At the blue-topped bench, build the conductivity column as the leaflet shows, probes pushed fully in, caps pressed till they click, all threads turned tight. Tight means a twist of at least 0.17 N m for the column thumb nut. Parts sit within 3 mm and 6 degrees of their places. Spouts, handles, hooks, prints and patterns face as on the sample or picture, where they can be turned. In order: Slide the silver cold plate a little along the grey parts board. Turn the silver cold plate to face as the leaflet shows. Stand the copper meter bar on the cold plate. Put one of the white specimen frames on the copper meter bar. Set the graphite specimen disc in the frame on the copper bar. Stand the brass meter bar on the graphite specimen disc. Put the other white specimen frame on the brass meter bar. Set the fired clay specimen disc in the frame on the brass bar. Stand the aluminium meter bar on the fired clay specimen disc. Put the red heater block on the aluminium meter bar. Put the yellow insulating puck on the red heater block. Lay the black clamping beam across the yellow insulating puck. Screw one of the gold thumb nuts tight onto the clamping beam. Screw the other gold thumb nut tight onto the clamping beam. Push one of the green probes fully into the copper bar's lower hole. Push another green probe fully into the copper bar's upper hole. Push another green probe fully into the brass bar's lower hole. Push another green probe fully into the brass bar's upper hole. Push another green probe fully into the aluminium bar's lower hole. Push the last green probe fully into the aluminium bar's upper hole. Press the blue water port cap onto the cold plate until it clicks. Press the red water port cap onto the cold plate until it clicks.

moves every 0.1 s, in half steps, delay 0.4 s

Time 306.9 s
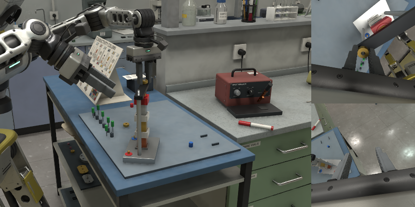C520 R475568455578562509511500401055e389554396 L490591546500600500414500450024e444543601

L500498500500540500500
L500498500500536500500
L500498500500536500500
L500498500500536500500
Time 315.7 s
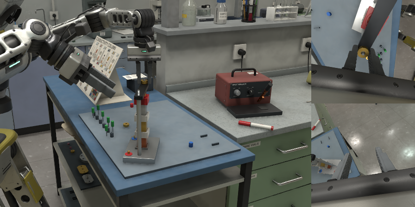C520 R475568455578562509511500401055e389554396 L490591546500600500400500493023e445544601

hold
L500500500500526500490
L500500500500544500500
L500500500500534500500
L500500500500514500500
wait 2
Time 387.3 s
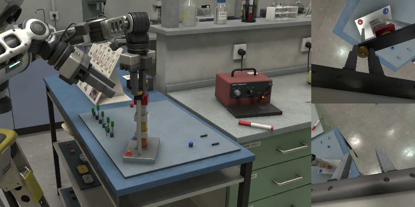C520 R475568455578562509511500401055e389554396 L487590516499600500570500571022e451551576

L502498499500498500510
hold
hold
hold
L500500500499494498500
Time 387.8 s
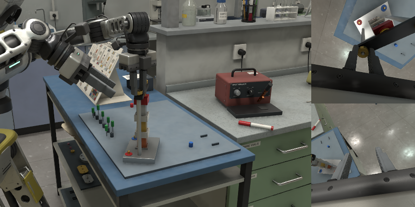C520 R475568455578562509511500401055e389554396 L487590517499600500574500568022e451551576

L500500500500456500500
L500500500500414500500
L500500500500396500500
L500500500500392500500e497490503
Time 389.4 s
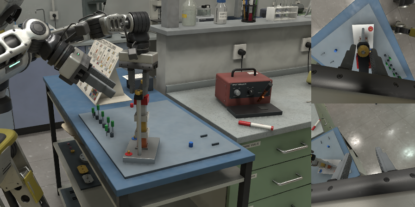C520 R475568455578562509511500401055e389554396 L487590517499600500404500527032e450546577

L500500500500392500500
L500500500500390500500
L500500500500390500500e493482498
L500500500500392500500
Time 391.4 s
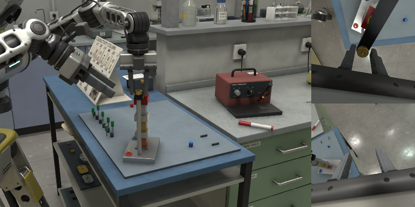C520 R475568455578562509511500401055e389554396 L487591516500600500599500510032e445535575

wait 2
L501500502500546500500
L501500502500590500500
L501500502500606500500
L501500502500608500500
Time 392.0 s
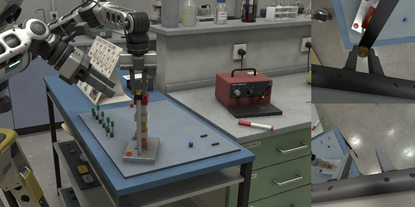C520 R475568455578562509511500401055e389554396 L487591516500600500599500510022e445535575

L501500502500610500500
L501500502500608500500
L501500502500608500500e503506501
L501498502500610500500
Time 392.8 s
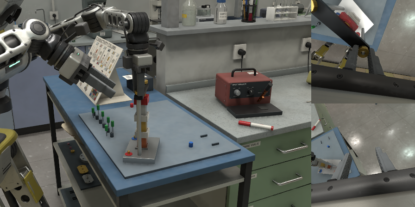C520 R475568455578562509511500401055e389554396 L487591516500600500534500406022e447540576

L501498502500608500500
L501498502500608500500
L501498502500610500500
L501498502500610500500
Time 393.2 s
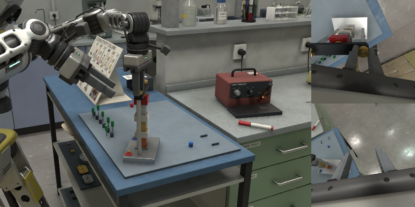C520 R475568455578562509511500401055e389554396 L487591516500600500456500410022e448543577

L501498502500608500500
L501498502500608500500
L501498502500608500500
L501498502500608500500
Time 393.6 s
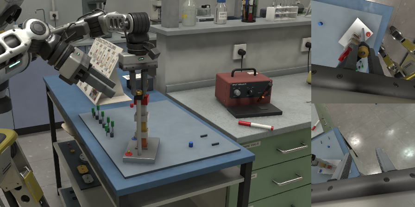C520 R475568455578562509511500401055e389554396 L487591516500600500405499470022e449545577

L501498502500608500500
L501498502500610500500
L501498502500610500500
L501498502500608500500
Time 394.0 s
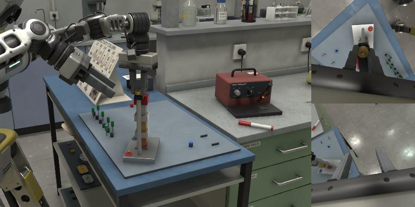C520 R475568455578562509511500401055e389554396 L487591516499600500412499548022e450547577

L501498502500608500500
L501498502500608500500
L501498502500610500500e500498500
L501498502500602500500
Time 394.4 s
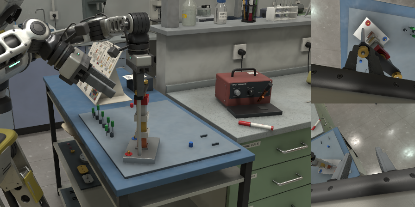C520 R475568455578562509511500401055e389554396 L487591516499600500474499597022e450549576

L501498502500564500500
L501498502500524500500
hold
hold
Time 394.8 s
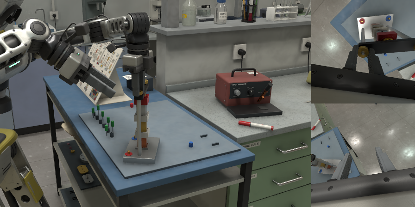C520 R475568455578562509511500401055e389554396 L487591516500600501551500586022e451550576

L501498502500498500510
hold
hold
hold
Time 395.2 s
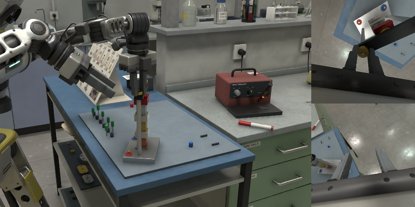C520 R475568455578562509511500401055e389554396 L487591516500600501574500568022e451550576

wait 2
L499498498500492500500
L499500498500454500500
L499500498500412500500
L500500500498392501500
L500500500500388500500
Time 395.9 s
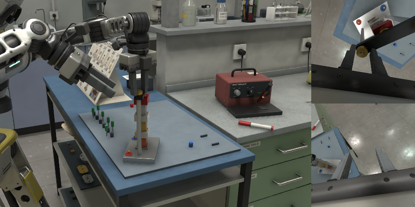C520 R475568455578562509511500401055e389554396 L487591517500600501573500568032e451550577

L500500500500388500500
L499500498500388500500
L500500500500388500500
L500500500500388500500
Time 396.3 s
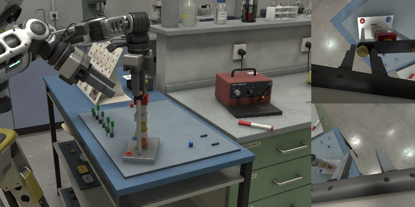C520 R475568455578562509511500401055e389554396 L487590516500600500528500596032e450550576

L500500500500388500500e495488504
L500500500500388500500
L500498500500388500500
L500500500500388500500
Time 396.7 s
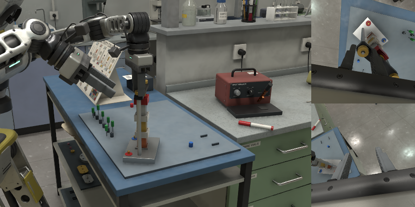C520 R475568455578562509511500401055e389554396 L487591516499600500448499586032e450548576

L500500500499388498500
L500500500499388498500
L500500500500388500500
L500500500500388500500
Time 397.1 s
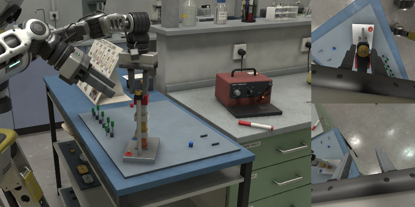C520 R475568455578562509511500401055e389554396 L487590516499600500402499520032e450546577

L500500500500388500500e495484498
L500500500498388501500
L500500500500388500500
L500500500500388500500
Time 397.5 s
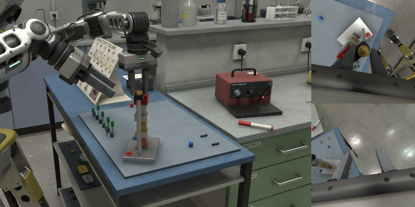C520 R475568455578562509511500401055e389554396 L487590516500600500419500441032e449544577

L500500500500388500500
L500500500500388500500
L500500500500388500500
L500500500500388500500e492480495
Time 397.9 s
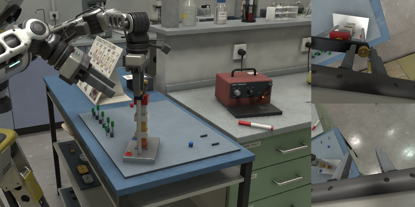C520 R475568455578562509511500401055e389554396 L487591517500600500489500401032e448542577

L500500500500388500500
L500500500500396500500
L500500500500434500500
L500502500
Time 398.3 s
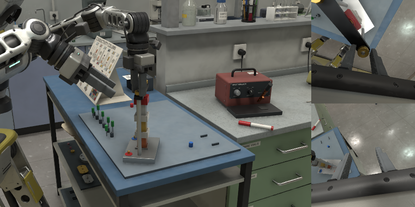C520 R475568455578562509511500401055e389554396 L487591516500600500566500425032e447539576

hold
hold
L500500500500500500468
hold
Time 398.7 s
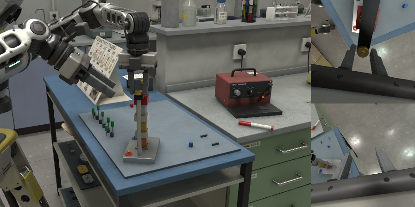C520 R475568455578562509511500401055e389554396 L487591516500600500599500484032e445536575

hold
hold
hold
hold
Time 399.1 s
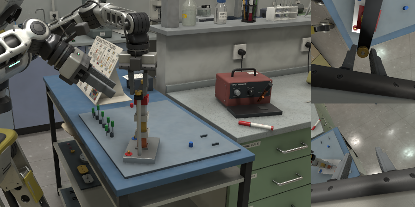C520 R475568455578562509511500401055e389554396 L487591516500600501599500486023e446536575

L500500500500542500500
L500500500500586500500
L500500500500604500500
L500500500500604500500
L500498500500604500500
L500498500500600500500
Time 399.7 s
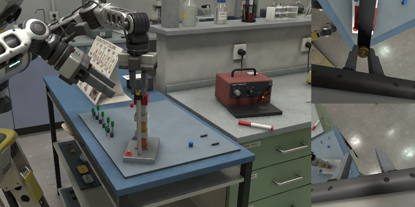C520 R475568455578562509511500401055e389554396 L487591516500600501594500465022e446536575

L500498500500576500500
L500498500500550500500
L501498502500536500500
L501498502500534500500
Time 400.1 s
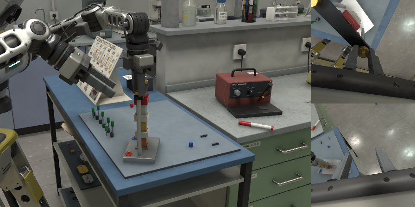C520 R475568455578562509511500401055e389554396 L487591516500600500543500410022e447540576

L501498502500534500500
L500498500500538500500
L500498500500562500500
L500498500500588500500
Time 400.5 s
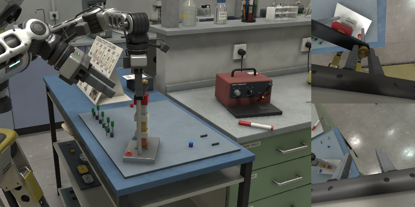C520 R475568455578562509511500401055e389554396 L487591516500600500507500400022e448541577

L501498502500602500500
L501498502500600500500
L501498502500576500500
L501498502500550500500
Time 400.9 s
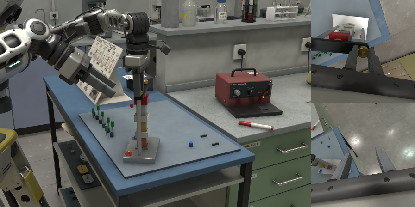C520 R475568455578562509511500401055e389554396 L487591516500600500468500405022e448542577

L500500500500488500500
hold
hold
L500500500500496500500
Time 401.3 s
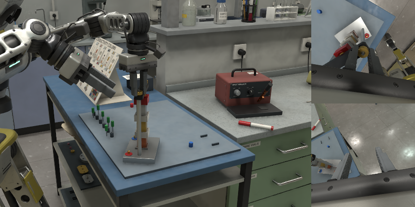C520 R475568455578562509511500401055e389554396 L487591516500600499419499441022e449545577

hold
L500500500500502500500
L500500500500516500500
L500500500500526500500
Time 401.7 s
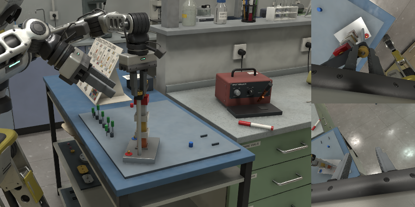C520 R475568455578562509511500401055e389554396 L487591516500600499424499435022e449545577

L500500500500522500500
hold
hold
L500500500500518500500
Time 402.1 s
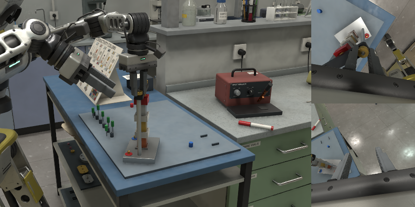C520 R475568455578562509511500401055e389554396 L487591516500600499420499440022e449545577

L500500500500532500500
L501500502500526500500
hold
hold
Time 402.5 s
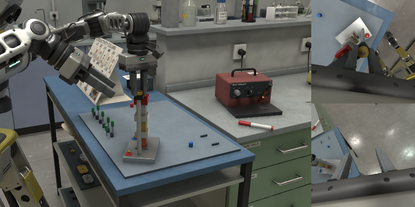C520 R475568455578562509511500401055e389554396 L487591516500600499416500445022e449545577

L500500500500520500500
L500500500500532500500
L500500500500526500500
hold
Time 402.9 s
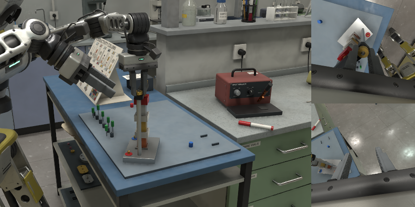C520 R475568455578562509511500401055e389554396 L487591516500600499410499456022e449546577

hold
L500500500500502500511
hold
hold
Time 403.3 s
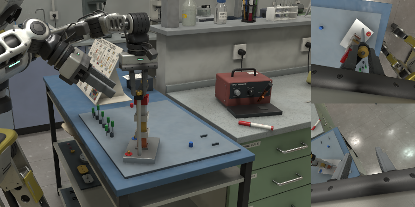C520 R475568455578562509511500401055e389554396 L487591516500600499405500469023e449546577

hold
hold
L500494500
L499486503
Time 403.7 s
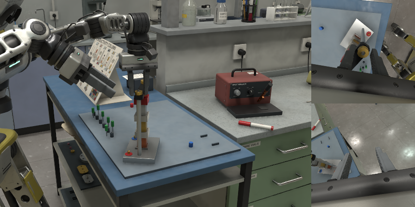C520 R475568455578562509511500401055e389554396 L487591516500600499405500470034e449546577

L495476508503498501500
L488472519504496500500
L476480539507490502500
L465492560512484504500
L456510576515478507500
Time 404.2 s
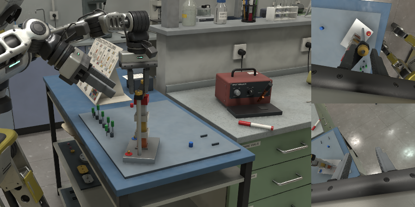C520 R475568455578562509511500401055e389554396 L487589517500600500405500470034e449545577

L449524585516474509500
L446532590516472509500
L446536590516472509500e480494572
L447542588517470511500e473486565
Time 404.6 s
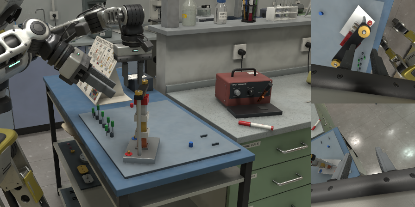C520 R475568455578562509511500401055e389554396 L481586526497600506408500462034e448542583

L449544585515470511493e474498563
L452548584513470512500
L452550584513470512500
L452550582514470514500
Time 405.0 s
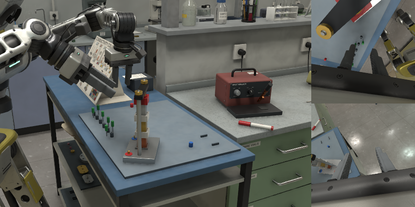C520 R475568455578562509511500401055e389554396 L469593545489598517418500443034e445542599

L454550581514470514500
L456552583513472517500
L456552583513472519500
L458550582514474520500e467526549
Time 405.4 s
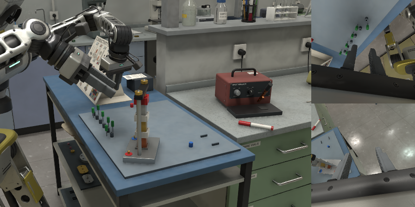C520 R475568455578562509511500401055e389554396 L458603563476594522432500426027e439545613

L459550584512476521500
L461548585513480523500
L464546586514482525500
L469540578511484524500
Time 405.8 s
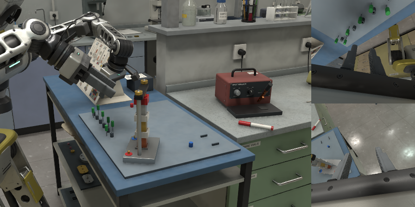C520 R475568455578562509511500401055e389554396 L448615581459588524450500413027e433552625

L474534567508488521500
L482524549506494515500
L490514529505496509500
L496506512
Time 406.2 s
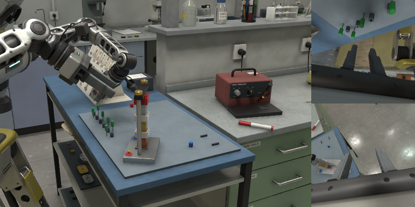C520 R475568455578562509511500401055e389554396 L440625599441577524464501407027e426558634

L500500504501500502500
hold
hold
hold
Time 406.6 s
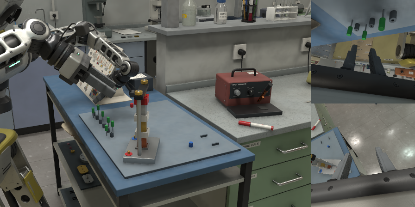C520 R475568455578562509511500401055e389554396 L436629608432570523468501405027e423562637

hold
L496510500
L490520502
L485532506
L481538507e497510503
L481536505e495504504
